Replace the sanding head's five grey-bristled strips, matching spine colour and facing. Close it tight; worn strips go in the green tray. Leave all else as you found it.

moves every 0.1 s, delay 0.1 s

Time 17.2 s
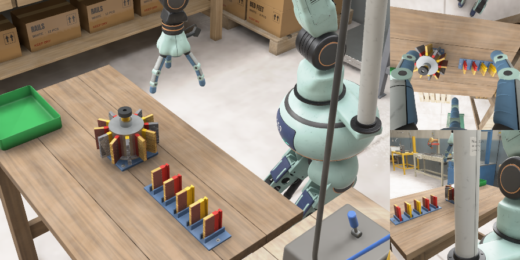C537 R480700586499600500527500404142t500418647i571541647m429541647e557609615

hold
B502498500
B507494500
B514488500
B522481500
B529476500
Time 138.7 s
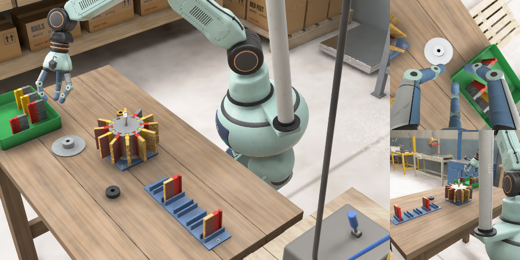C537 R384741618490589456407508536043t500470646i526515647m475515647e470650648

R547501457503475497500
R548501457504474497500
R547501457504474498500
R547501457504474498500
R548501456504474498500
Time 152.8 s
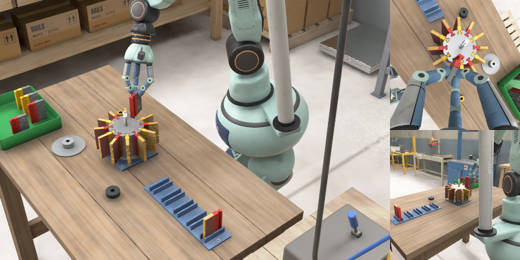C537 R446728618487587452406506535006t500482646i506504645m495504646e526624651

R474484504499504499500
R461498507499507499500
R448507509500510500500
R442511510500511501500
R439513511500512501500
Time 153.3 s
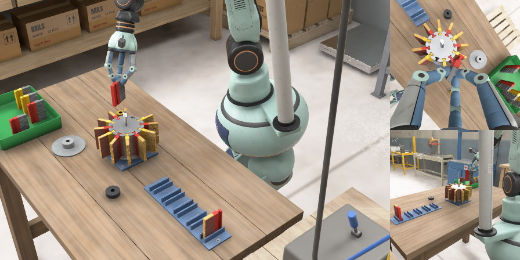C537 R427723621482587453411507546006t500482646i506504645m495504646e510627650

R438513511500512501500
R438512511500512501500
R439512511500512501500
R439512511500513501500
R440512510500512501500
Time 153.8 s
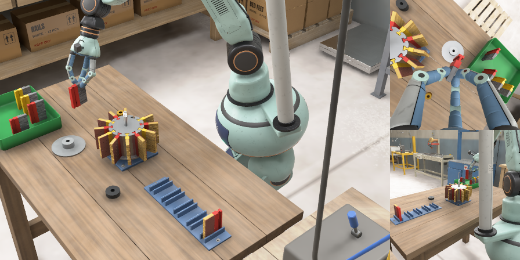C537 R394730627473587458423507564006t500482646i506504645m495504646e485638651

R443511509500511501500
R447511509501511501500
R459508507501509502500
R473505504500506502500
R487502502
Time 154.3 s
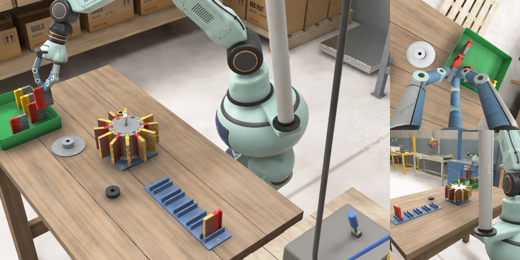C537 R367735631466587464436506577006t500482646i506504645m495504646e469651652

hold
hold
R500500499
hold
hold
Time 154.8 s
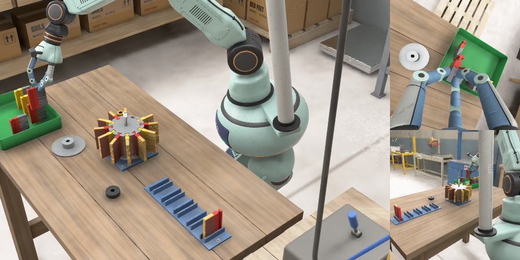C537 R365735632464586465437506578006t500482646i506504645m495504646e468651652

R500508501499498499500
R500517502497497499500
R500528502
R501536500499499500500
R501537500
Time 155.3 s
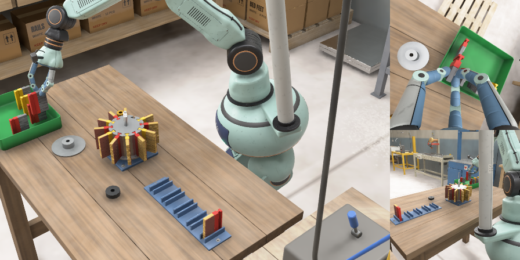C537 R365744632466586461435509576006t500482646i506504645m495504646e464656653

R500534500
R500525500
R500516500
R500507500
hold
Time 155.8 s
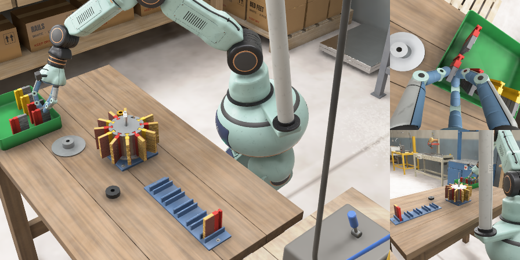C537 R365758632466586461435509575006t500482646i506504645m495504646e461661653

R500502500i489493493
hold
R500500500
hold
hold
hold
R500500500
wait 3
Ri490493493m510492492
R500501500t500505498i496497497m504496497
R500502500t500499500i502500500m498500500
R500501500t500498500i504501500m496501500
R500498500t500496500i505502500m495502500
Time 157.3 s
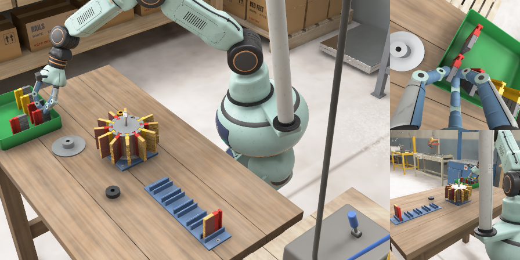C537 R365758632466586461435509575009t500480647i508505645m493505646e461661653

R500489500t500489500i515508501m483509501
R500478500t500485500i518510501m481510501
R501467499t500491500i514508501m485508501
R503462497500498499500t500500499
R512470489501494499500t500504500m498501500
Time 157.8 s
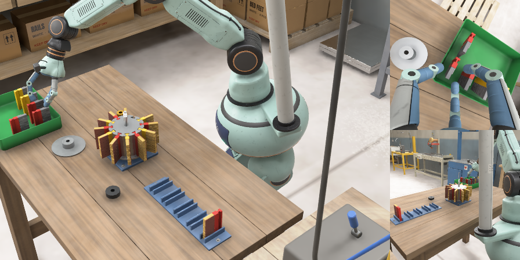C537 R366745631467586461434509575045t500467646i525515646m474515647e465655653

R522482479501490498500i500501500
R533491467501485498500i499500500
R541498461502481497500
R545501457502479497500
R546501456502478497500
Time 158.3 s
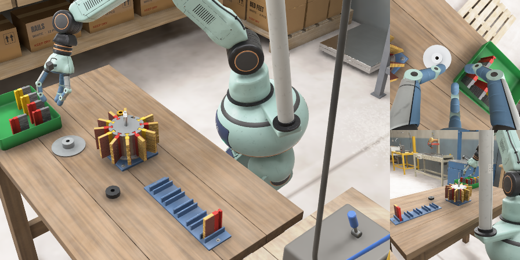C537 R385740614482588457416509554043t500471647i525515646m474515647e473647647

R547501455502478497500
R547500455502479497500
R547501455503478497500
R546501456503478498500
R547501455503478498500i501500500
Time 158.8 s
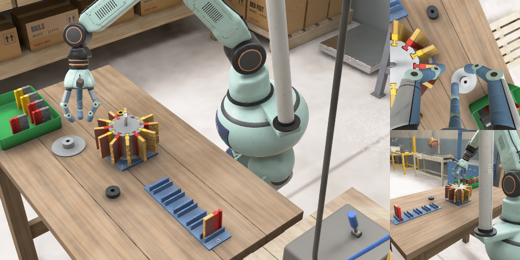C537 R411741590503591458402510517043t500471647i525515646m474515647e481642639

R548500454503478498500
R547500455503479498500
R547501455503479499500
R546501455503479499500
R547501455503478499500
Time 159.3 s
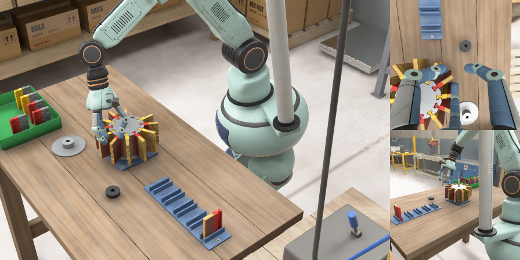C537 R437741566519593469403512478043t500471647i526515646m474515647e487641628

R548501455503478499500
R547501456502479500500
R547501455502479500500
R548501454503479500500
R548501454503479501500
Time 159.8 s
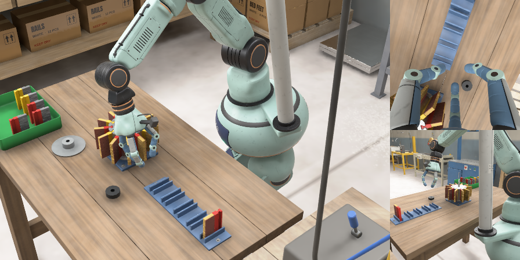C537 R463742543528595485419514443043t500471647i526515646m474515647e492645614

R548501455502478501500
R548501455502478501500
R548501455502479501500
R549502455502479502500
R546502457502480502500
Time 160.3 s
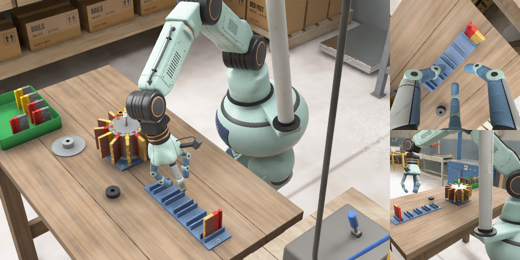C537 R489743519527596501448516416043t500471647i526515646m474515647e500654595

R540504462502482501500
R532508470501486501500
R519514482500492501500
R509518492499496500500
R503512498
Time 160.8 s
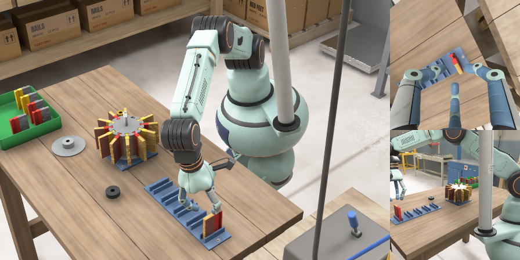C537 R504748505524597509467517407043t500471647i526515646m474515647e507666581

R500504500500500500500
hold
hold
R500508500t500505500i496498500m504498500
R499515499499500500500
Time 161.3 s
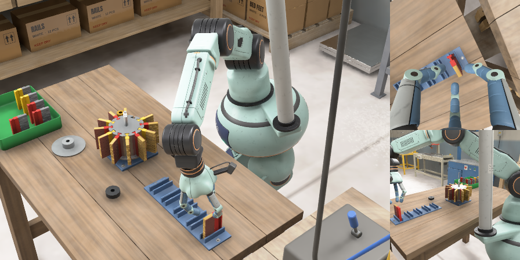C537 R504750505524597509467517407042t500472647i525515646m475515647e507667581

R499516499t500505500i496498500m504498500
R499513500t500505500i496498500m504497500
R500510500t500505500i496498500m504497500
R500507500t500505500i496498500m504497500
R500504500t500505500i496497500m505498500
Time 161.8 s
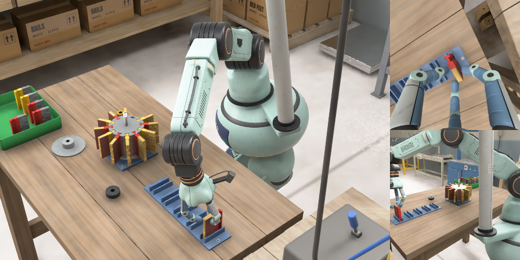C537 R504757505524597508467516407027t500480647i519511647m481511647e507669580

Rt500505500i496497500m505498500
Rt500505500i496497500m505498500
Rt500505500i496498500m505497500
Rt500505500i495498500m505497500
Rt500503500i500500499m505497500
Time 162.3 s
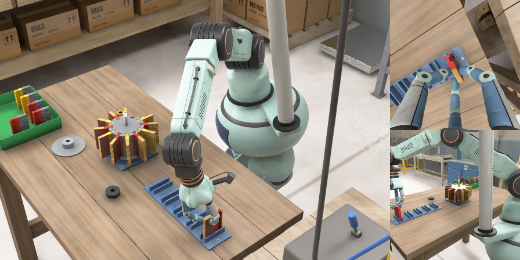C537 R504757505524597508467516407015t500487647i515509647m487507647e507669580

Rt500500499i500500499m506497499
Rt500499499m506497499
Rm506497499
Rm506497499
Rt500502500i496498499m504499498
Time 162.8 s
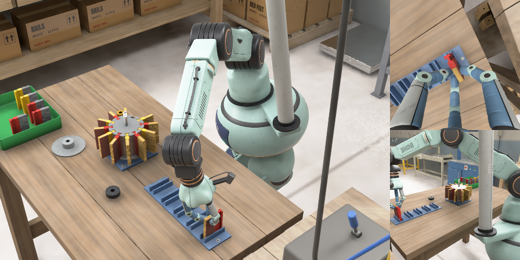C537 R504757505524597508467516407012t500486646i517509647m492504647e507669580

Rt500506498i491495496m508496495
Rt500510495i486493492m512494491
Rt500509495i485492492m514494491
Rt500508496i485492493
hold
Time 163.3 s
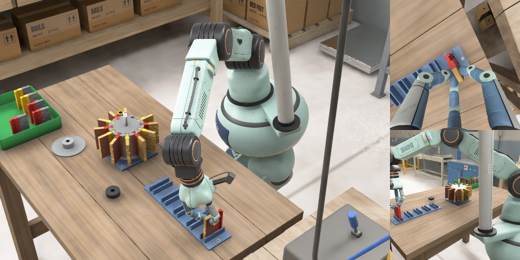C537 R504757505524597508467516407006t500490645i516508646m494501645e507669580

R500498500
R500489500i485493492
R500478500
R499468503500501500500
R497464507500504500500
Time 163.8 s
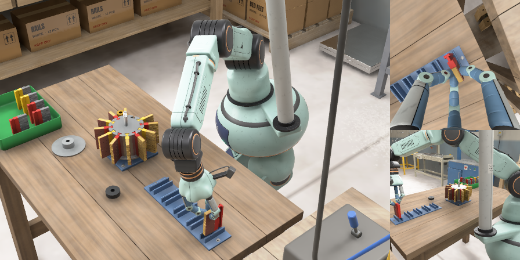C537 R503749506524597508467516407006t500491645i516508646m494501645e507666582

R491469519501513500500
R484480533501522499500
R478486545500530499500
R475489553500535500500
R474490556501537500500
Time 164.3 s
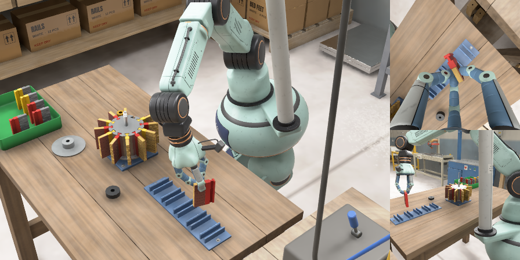C537 R494738524526597497430516430006t500491645i515508646m494501645e504646602

R475491555501536499500
R475491555501536499500
R475491555501536500500
R475491555501536500500
R475491555501537500500i486491492m513497493
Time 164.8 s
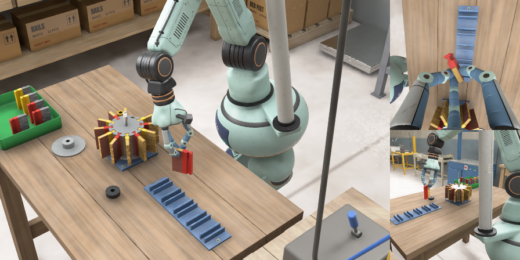C537 R480733554519596480402518490006t500491645i515508646m494501645e507631631

R475491555501536500500
R475491555501536499500
R475491555501536499500
R475491554501536500500
R476491553501536501500
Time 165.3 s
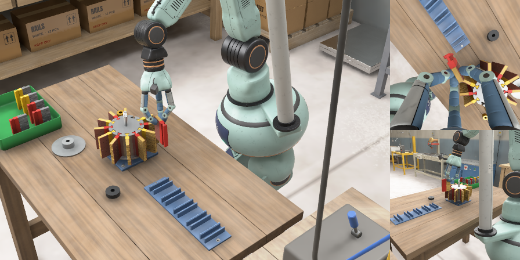C537 R466729583504596471418520554006t500490645i516508646m494501645e519625650

R475491554501537501500
R475492554501536500500
R475493552501535500500
R479496544501530500500
R483501535502524500500
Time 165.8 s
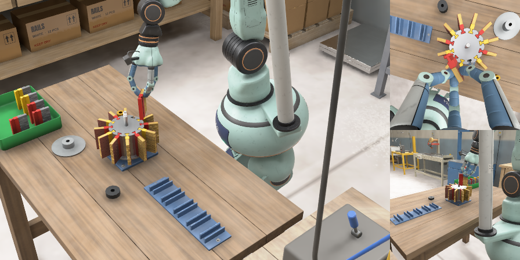C537 R454725610486595474468521592006t500490645i516508646m494501645e532623656

R489509522502515500500
R494515510501507501500
R497511504
R499504501
R500501500501500500500
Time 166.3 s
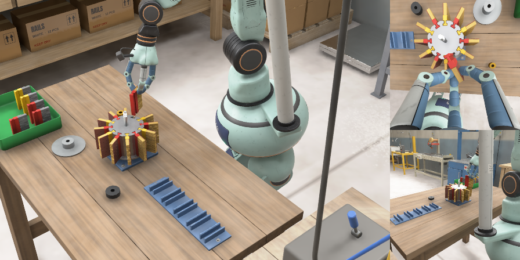C537 R450730617482596477482520596006t500490645i516508646m494501645e531623654

hold
hold
R499500500
R498500500
R497500500499500501500
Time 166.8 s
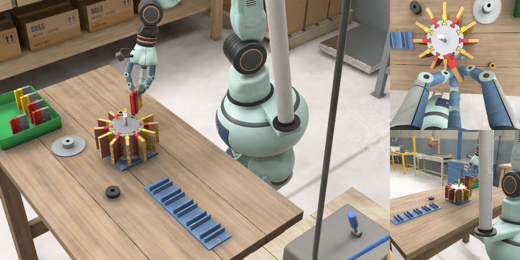C537 R450730617482596478482519596006t500490645i516508646m494501645e530623654

R497501500
R499502500
R500503500i485492492m513498493
R500504500
R500505500
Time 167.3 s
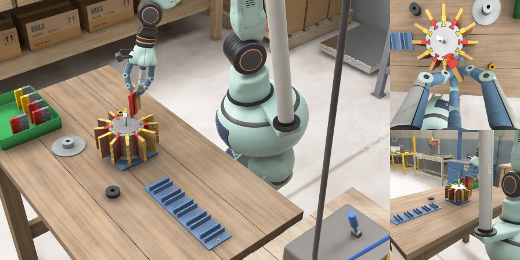C537 R449731617481595477482520596006t500491645i516508646m494501645e529624654

R500505500
R500504500
R500504500
R500503500
hold
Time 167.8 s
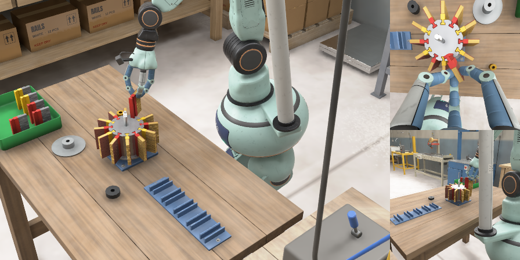C537 R449734617481595477481520596006t500491645i516508646m494501645e528624653

hold
R500507500
R500516500
R500524500
R500528500
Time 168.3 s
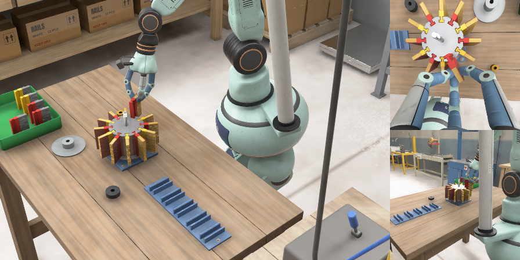C537 R449740617482595477482520596006t500491645i516508646m494501645e523624652

R500529500i485493492m513495492
R500527501
R500520501
R500512500
R500506500
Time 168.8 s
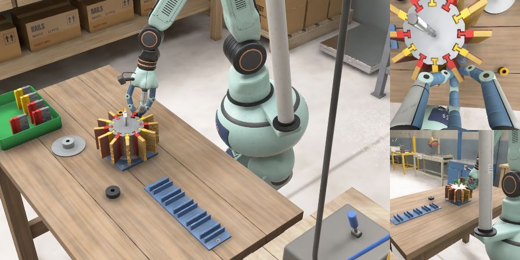C537 R449752617482595477481520596006t500490645i516508646m494501645e514626649

hold
hold
Ri485493493m512495493
R500499500t500503498i489495495m507499496
R500498500t500495500i497500498m496505499
R500496500t500489501i502503500m488509501
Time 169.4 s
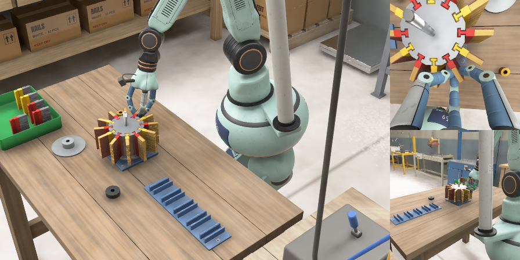C537 R449752617481595477481520596007t500490645i516508646m494501645e514626649

R500488500t500488502i503503500m487510502
R500480500t500490501i503503500m488509502
R500476500t500497500i502501500m495504501
R500478500m499501500
R499486500t500501500m501499500
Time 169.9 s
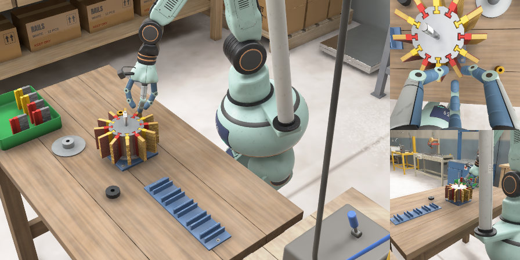C537 R449743617481595477481520596029t500477646i519511646m480512647e522624651

hold
hold
Rm501500500
R499500499t500493500i506504500m494504500
R489501497501500499500t500481500i516509500m484510500
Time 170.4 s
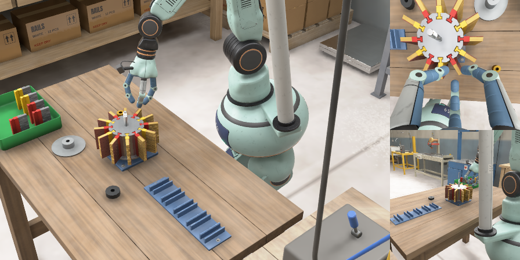C537 R449741617481595477482520596030t500477646i520511646m480511646e522624651

R476502495503500497500t500475500i522513500m478513500
R458502491505500496500
R444502488506500495500i510506500
R437503487507500495500m496502500
R434504487507500495500
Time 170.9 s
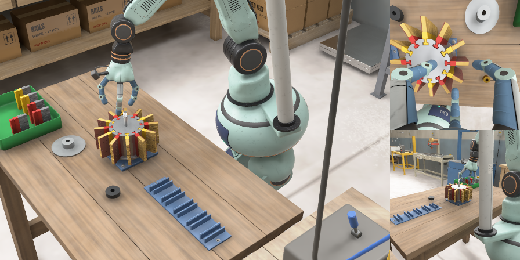C537 R425742612489598486483512598079t500452646i541524647m459524647e499631644

R435505486507500495500
R437509487507500495500
R444519488506500496500
R455529490504500497500
R469536493503500499500
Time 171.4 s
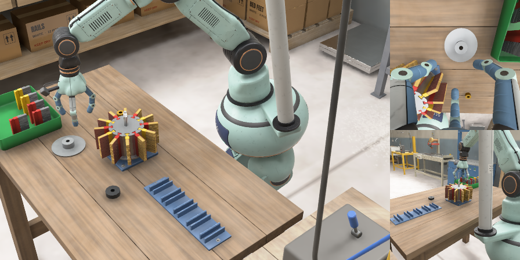C537 R395750606500600498484502599080t500452646i541524647m459524647e470653633

R480540496502499500500
R490535497
R496527499500500501500
R499514500
R500505500
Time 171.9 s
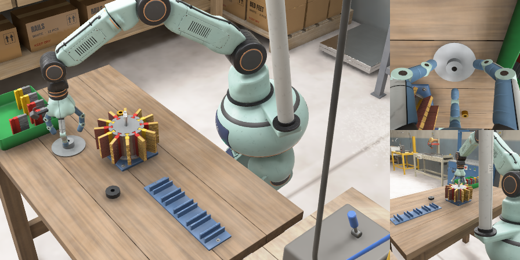C537 R389766604500600500483500599080t500452646i541524647m459524647e462665630

hold
R500499500500500500500
hold
hold
R500509499t500506500i495497500m505497500
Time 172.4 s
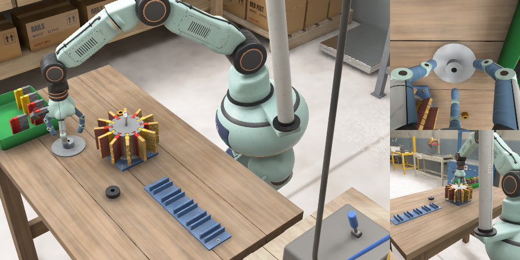C537 R389766604500600500483500599080t500452646i541524647m459524647e462665630

R500517498t500512500i490494500m510494500
R499516498t500512500i490494500m510494500
R500511500t500512500i490494500m511494500
R500506500t500512500i489494500m511494500
R500502500t500512500i489494500m511494500
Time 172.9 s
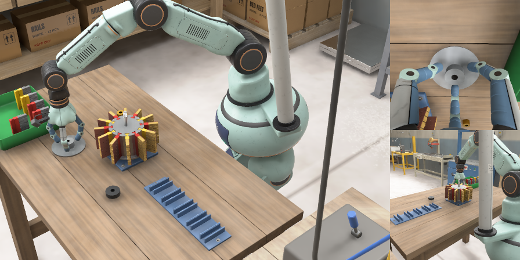C537 R389772604500600500483500599048t500469646i528516647m472516647e460668629

R500500500t500511500i489494500m510494500
Rt500504498i494496497m507496497
Rt500509496i488493494m514491493
Rt500514493i483490490m519488489
Ri484492492
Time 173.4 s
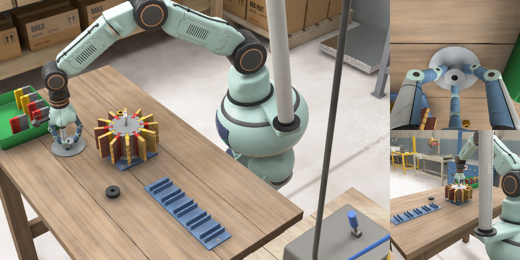C537 R389772604500600500483500599035t500475646i522511646m478513646e460668629

Rm517489491
R500498500
R500489500
R500477500
R503465499
R508457498t500514494i483492492m518488491
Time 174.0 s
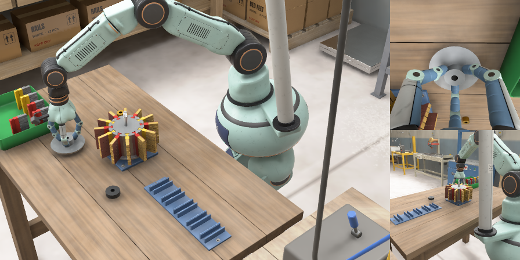C537 R389766604500600500483500599034t500475646i521511646m478513646e463663630

R516453498t500516493i480491490m521486489
R524453497t500518491i478489488m523485486
R535458495t500519491i477489487m524484485
R545462493
R553466492
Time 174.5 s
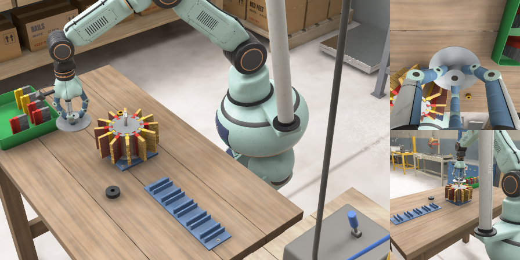C537 R402743602499600500483500599033t500476645i521511645m478513646e479646633

R557470492
R558473492
R555476491
R547482493
R535491495
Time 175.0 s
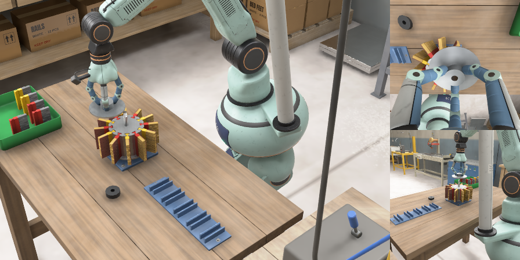C537 R432728598499600500483500599033t500476645i521512645m477513646e502631640

R521503497
R511512498
R504510499
hold
hold
